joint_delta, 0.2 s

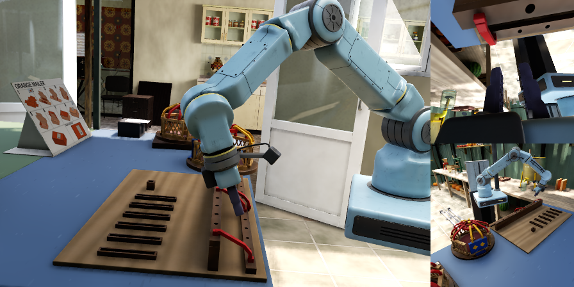R joints -42 52 14 81 -23 80 7, 379 440 125, -34 -15 -93, 41 -91 0, 20. Torso joints 574. Base. Camera 188 1093 393, 35 -91 -21, -93 -37 7

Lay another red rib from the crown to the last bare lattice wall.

R477525498465516502537500 B500500500
